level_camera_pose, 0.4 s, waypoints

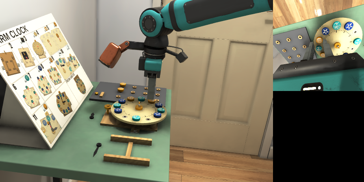R 69 373 875, 0 100 0, -12 0 -99, 29. Camera 439, 2 39 92, 100 -6 0
R517593469500600500488500401029

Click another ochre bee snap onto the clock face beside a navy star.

R496597497500600500488500401029
